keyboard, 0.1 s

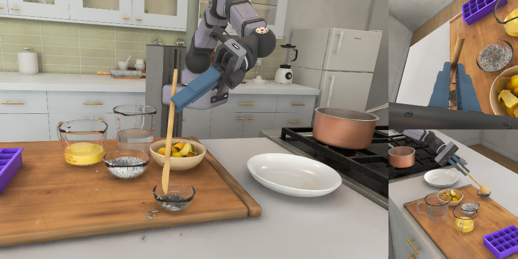R -26 112 584, -68 47 -55, -10 69 72, 10. Camera 303, 2 27 96, 100 -6 0

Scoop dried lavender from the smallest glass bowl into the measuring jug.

> f4 q1 j2 x10
